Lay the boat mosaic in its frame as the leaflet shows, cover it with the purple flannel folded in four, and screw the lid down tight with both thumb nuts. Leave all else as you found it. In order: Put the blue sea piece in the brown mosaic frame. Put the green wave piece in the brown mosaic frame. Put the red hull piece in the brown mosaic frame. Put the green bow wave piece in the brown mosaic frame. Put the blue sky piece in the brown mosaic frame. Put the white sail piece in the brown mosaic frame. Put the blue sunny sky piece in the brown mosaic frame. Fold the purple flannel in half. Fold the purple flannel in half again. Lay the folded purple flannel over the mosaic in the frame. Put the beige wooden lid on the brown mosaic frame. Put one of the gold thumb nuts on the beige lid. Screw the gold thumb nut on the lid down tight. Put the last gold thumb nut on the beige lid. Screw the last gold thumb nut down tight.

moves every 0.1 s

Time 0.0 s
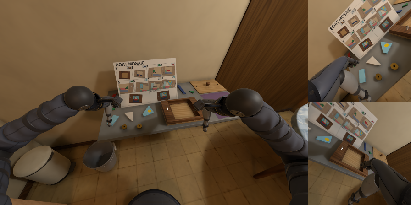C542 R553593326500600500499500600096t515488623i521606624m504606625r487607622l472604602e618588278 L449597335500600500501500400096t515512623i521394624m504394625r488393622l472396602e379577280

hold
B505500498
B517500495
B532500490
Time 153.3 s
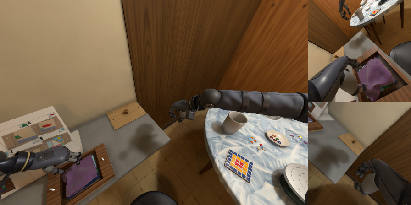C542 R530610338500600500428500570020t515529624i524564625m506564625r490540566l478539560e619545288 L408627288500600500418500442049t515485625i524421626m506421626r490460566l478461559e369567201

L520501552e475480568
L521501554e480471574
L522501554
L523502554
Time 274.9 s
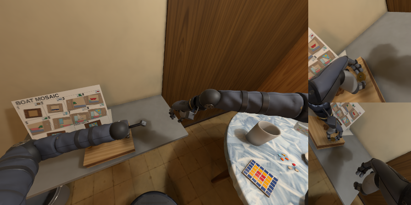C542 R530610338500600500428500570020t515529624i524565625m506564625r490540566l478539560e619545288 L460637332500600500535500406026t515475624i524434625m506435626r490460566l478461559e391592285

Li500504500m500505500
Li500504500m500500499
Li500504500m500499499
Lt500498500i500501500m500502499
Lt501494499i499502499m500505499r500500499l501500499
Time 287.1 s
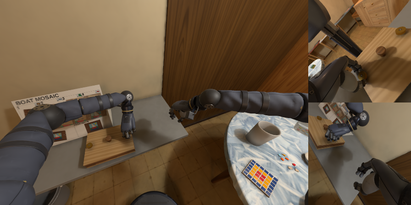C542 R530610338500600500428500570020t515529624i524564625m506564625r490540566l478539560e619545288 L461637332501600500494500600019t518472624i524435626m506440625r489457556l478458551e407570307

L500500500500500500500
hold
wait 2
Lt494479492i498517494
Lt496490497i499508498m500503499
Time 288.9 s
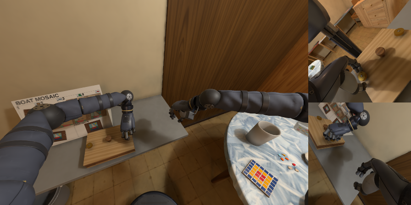C542 R530610338500600500428500570020t515529624i524564625m506564625r490540566l478539560e619545288 L460637332501600500496500600038t515480625i524427625m506427625r490459564l478461558e407569307

L499483500r500500502
L499482500l501500501
L499485500l500500501
L500490500
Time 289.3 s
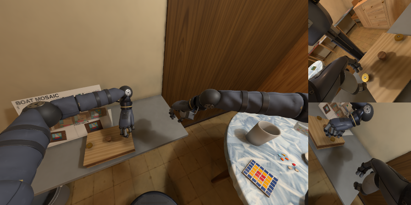C542 R530610338500600500428500570020t515529624i524564625m506564625r490540566l478539560e619545288 L460629332500600500496500600038t515480625i524427625m506427625r490459566l479461559e406566307

hold
hold
L500499500t500501500i500499500m500499500
L500494498500495500500t500509500i500491500m500491500
L502487495500489500500t500516500i500484500m500484500
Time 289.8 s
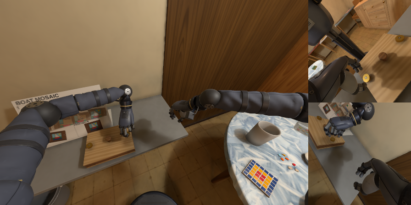C542 R530610338500600500428500570020t515529624i524564625m506564625r490540566l478539560e619545288 L460627332500600500493500600042t515482625i524424625m506424625r490459566l478461559e405565306

L505479486500480500500e480488490
L508473476500471500500
L511471468500467500500
L513473464500468500500
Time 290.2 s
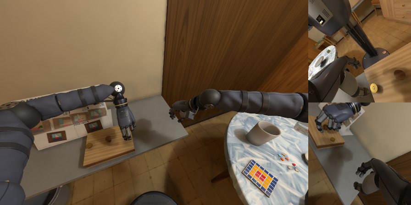C542 R530610338500600500428500570020t515529624i524564625m506564625r490540566l478539560e619545288 L463617322500600501456499590070t515496625i524411625m506411625r490459566l478461559e394561300

L510480470499475500500
L507488481499483499500
L504495491
L501498498500498500500
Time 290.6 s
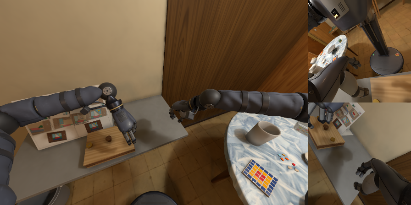C542 R530610338500600500428500570020t515529624i524564625m506564625r490540566l478539560e619545288 L467611313500600500433500574070t515496625i524411625m506411625r490459566l478461559e386559294

hold
L500500500
hold
hold
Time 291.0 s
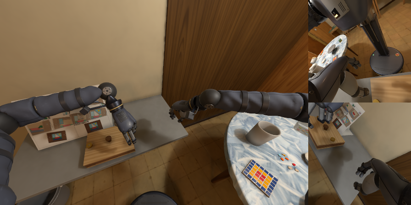C542 R530610338500600500428500570020t515529624i524564625m506564625r490540566l478539560e619545288 L467611313500600500433500574070t515496625i524411625m506411625r490459566l478461559e386559294

hold
hold
hold
hold
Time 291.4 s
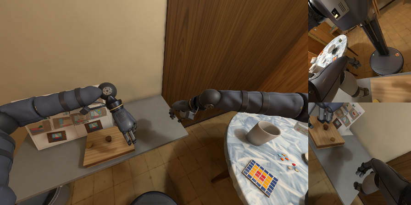C542 R530610338500600500428500570020t515529624i524564625m506564625r490540566l478539560e619545288 L467611313500600500433500574070t515496625i524411625m506411625r490459566l478461559e386559294

done
